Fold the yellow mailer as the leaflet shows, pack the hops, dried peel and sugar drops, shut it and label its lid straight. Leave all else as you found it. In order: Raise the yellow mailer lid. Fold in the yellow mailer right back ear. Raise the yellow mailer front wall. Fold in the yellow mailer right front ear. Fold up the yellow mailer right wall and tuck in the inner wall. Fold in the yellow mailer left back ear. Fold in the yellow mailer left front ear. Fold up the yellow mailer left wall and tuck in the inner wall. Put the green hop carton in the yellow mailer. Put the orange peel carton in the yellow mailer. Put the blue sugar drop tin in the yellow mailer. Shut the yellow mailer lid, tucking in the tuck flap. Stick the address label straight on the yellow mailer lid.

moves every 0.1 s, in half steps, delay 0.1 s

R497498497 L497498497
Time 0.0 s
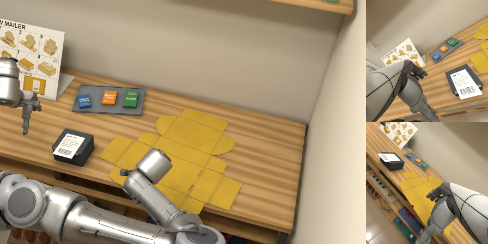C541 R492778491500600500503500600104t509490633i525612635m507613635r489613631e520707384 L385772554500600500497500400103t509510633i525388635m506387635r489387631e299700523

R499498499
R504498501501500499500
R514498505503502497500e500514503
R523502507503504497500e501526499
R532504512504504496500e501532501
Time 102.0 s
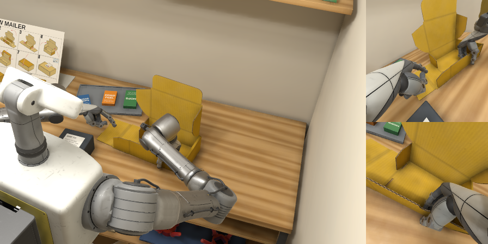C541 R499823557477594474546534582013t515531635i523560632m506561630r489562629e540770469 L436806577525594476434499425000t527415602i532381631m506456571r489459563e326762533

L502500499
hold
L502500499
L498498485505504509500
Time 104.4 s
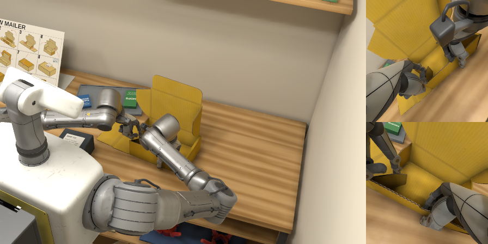C541 R499823557476594474546534582013t515531635i523560632m506561630r489562629e540770469 L466808565489596476444474421000t527415602i530381630m506456571r489459563e369769547

L509496441497504511500
L501496460i502501501
L501498483499502503500
hold
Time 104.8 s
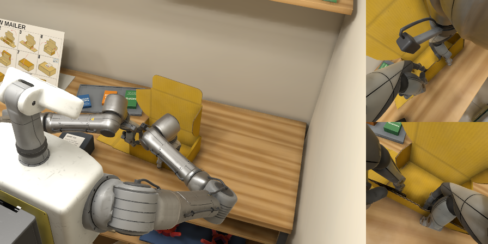C541 R499823557477594474546534582013t515531635i523560632m506561630r489562629e540770469 L467807556483595475445470422000t527415602i530376629m506456571r489459563e375770547

L502500499i502507503
L501502521i502508503
L500502549501502497500i503508503
L485500568504506491500
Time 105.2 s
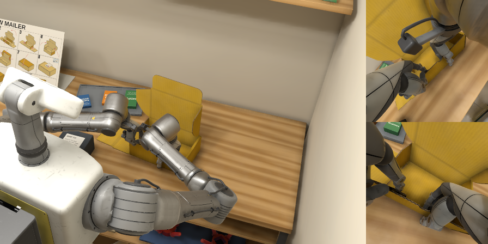C541 R499823557477594474546534582013t515531635i523560632m506561630r489562629e540770469 L468807559483595476445470422000t527415602i532381631m506456571r489459563e375770547

L467496569506512482500i500503501
L457492561506518480500i499500500
L457486552506522480500i498498499
L457484538501514478500
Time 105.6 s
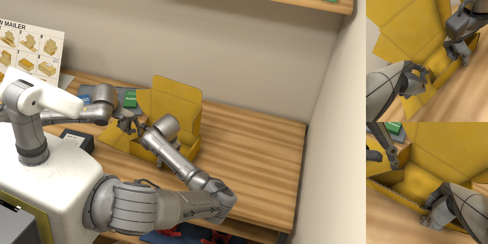C541 R499823557477594474546534582013t515531635i523560632m506561630r489562629e540770469 L461806572491598480435479427000t527415602i532384632m506456571r489459563e365767548

L459484525492500475500e428492485
L460486515488492472500
L461486512488490472500
L460486510488490472500
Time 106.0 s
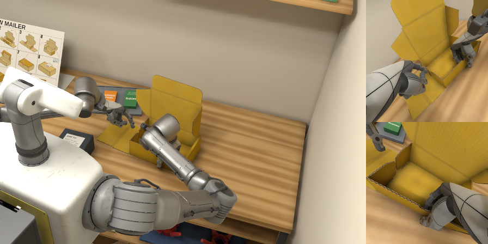C541 R499823557477594474546534582013t515531635i523560632m506561630r489562629e540770469 L453802577509597476431488428000t527415602i531381631m506456571r489459563e350765545

L461486512488490472500
L462486511488490472500
L462486511488490472500
L464486510488490472500
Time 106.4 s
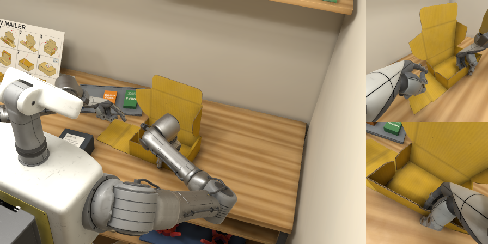C541 R499823557477594474546534582013t515531635i523560632m506561630r489562629e540770469 L446799579530590469435496424000t527415602i531381631m506456571r489459563e336766538

L464486510489490474500
L478492506491492482500
L492496502
hold
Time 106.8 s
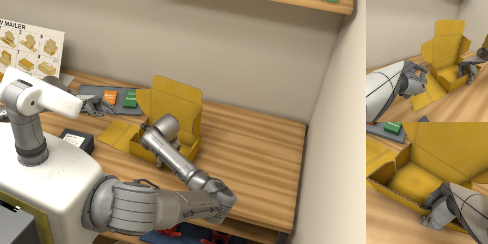C541 R499823557477594474546534582013t515531635i523560632m506561630r489562629e540770469 L440796581546582466440501420000t527415602i531381631m506456571r489459563e327766531

hold
hold
Lt499504506i499500501m500501501
Lt495520519i497502502m500502516r500503510
Lt487557534i495505503m500480550r499496541
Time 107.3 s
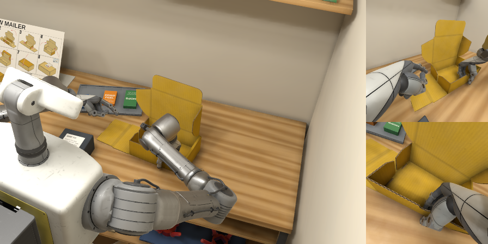C541 R499823557477594474546534582013t515531635i523560632m506561630r489562629e540770469 L440796581546582466440500420000t527415603i531381631m506456571r489459563e327766531

Lt484585527i495506503m501449562r498463564
Lt487575512m501436547r497435556
Lt493547498m501454517r500433528
Lm500476501r501459504
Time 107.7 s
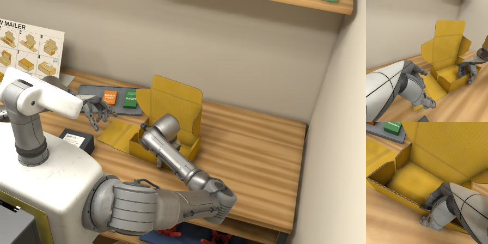C541 R499823557477594474546534582013t515531635i523560632m506561630r489562629e540770469 L440796581546582466440500420075t511492637i525386634m506415634r487430627e327766531

Lm500487499r502482498
L501500502
R500520493t501507498i501507503m500508504 L498502532499500491500r500497500
R501516495496500505500t501514496i501503502m500506504 L495502569496498479500m500499500
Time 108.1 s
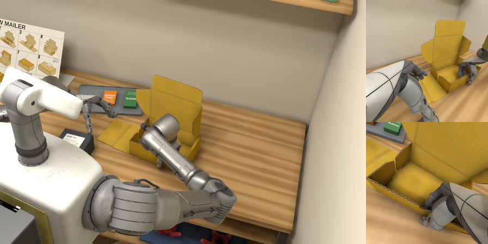C541 R499823557477594474546534582013t515531635i523560632m506561630r489562629e540770469 L440796581546582466440500420103t509510633i525387635m506388635r489388631e327766531

R503510498t502523492i500497500m500503503 L492504591496498470500
R504506500496500505500t503527489i499493498m500500502 L491504597496498467500
R505496501t502526489 L487514587497498469500
R504484500498500501500t502524490i499493498m500498501r500500502 L487526571497498469500
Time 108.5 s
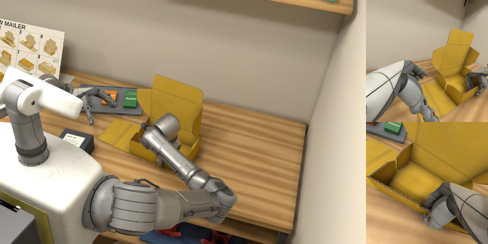C541 R499823557476593473545536582002t517541632i523558632m506561631r489562630e540770470 L439797598561571463441510420103t509510633i525387635m506387635r488387632e331766534

R505472497t501521491i499489496m500497500r500498501 L484546547499500468500
R502464496503500501500t501518493m500495499r500496500 L482562525500502469500
R501466495503500501500t500515494i500491497r500496500 L491578508502502480500
R501468497t500510497i500494499m500498500 L503586501502500492500
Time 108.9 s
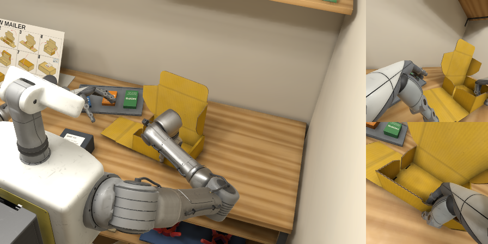C541 R500819558476593473545535582000t518545631i523559633m506561633r489562631e542768470 L436806610575554462444522420103t509510633i525387635m506387635r488387632e341774533

R502478499500500500500t499505499i500497500m500500501r500498499 L519562493
Rt499501500i500499500m500501501r500497499 L531524486
Rt499499500i500501500r500499499 L538502482
Rt499498500m500502501 L539498479
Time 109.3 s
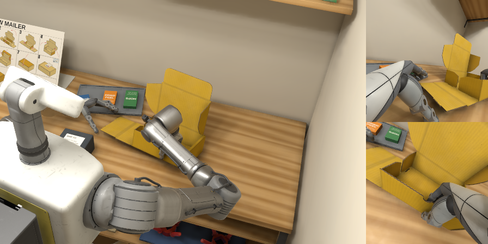C541 R500814558476593474545535582000t518544633i524560634m506561634r489560631e543767470 L440818609577551462445525421103t509510633i525387635m506387635r488387632e350780532

R500510496t499499501m500501501 L527498483
R498526497498500501500i500501501
R499536498497500502500t500499500r500501500e492506502
R497534499497500502500t500499500
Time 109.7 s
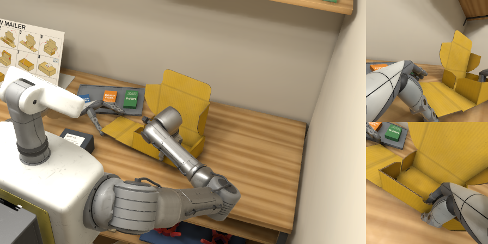C541 R500817557476593473545535582004t517541634i524561634m506562635r489559631e542768470 L445818607577552462445524420103t509510633i525387635m506387635r488387632e351782531

R499530498i500501500m500501500
R499526494t500499500r500503500
R500526496t499497500i501504501m500504501r500505500
R501530495498500501500i501505501
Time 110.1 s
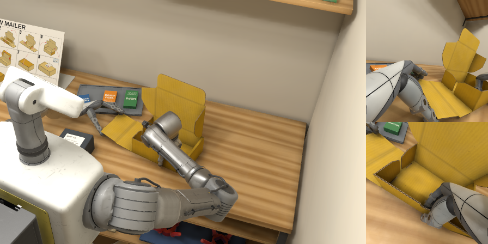C541 R499823557475593472545537582006t517539634i524560634m506561634r489561631e541769470 L445818606577552463445526421103t509511633i525387635m506387635r491386631e351782531

R500530493t500498500i501507502m501507503r500504501 Lr496502501
Ri501510503m501509504r499505502
Ri502511504m501511505r499506502 Lr495503501
Rt500502500i502513504m501513506r499507503
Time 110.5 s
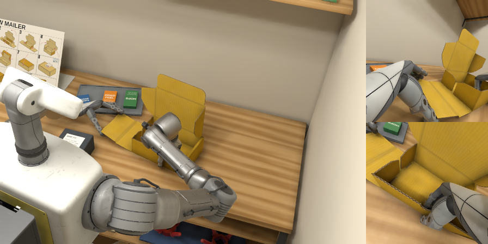C541 R499823558476593473545536582008t516534634i524558632m506558631r489561629e540769470 L445818606577551463445526421103t509510633i525387635m506387635r491385631e352782531

Rt500501500i502516504m501516506r500510503 L503500501497500502500r495504501
Ri502518505m501518507r500511503 L509500506497504502500t500499500
R498526489i502520505m501519507r500512503 L517500516495506503500r495504501
R498526489t500499500i502522505m501522507r500514503 L522498522495508503500
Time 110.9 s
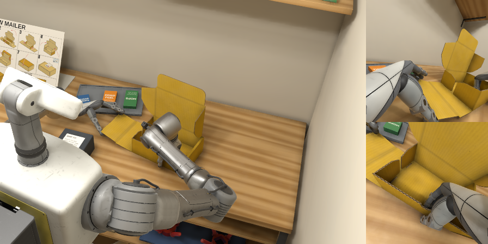C541 R499823558476593473545536582009t516534634i524560633m506560632r489563630e540769471 L445818607577551461443527422103t508512632i525387635m506387635r489388631e353782532

R498528489i503523505m501523507r500513503 L527498521496510505500
Ri503523505m501523507r500513503 L535486516487508510500t501495501r496500500
Ri503522504m501522506r500511503 L547472509478502518500
R497532488496500505500i503522504m501522506r500510503 L557470501472500524500t501492502
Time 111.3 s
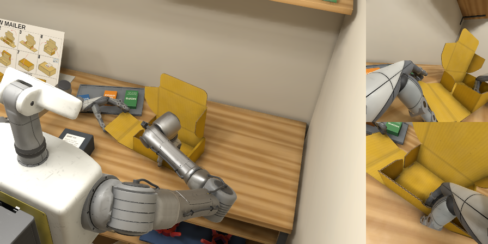C541 R499822558476593473545535582015t516533634i524565634m506565634r489569631e540769470 L450816611573552455438522425103t508515631i525387635m506387635r491388631e361777538

Ri504522504m502521506 L564476494468500524500t501491503r493500501
Rm502520506 L574494488464498526500t502489503r487501502e533464536
R499538491r500505502 L584512484458494530500m497501500r485502503e546466533
Rm501518506r500504502 L586530481456490531500m497501500r484502503e552474527
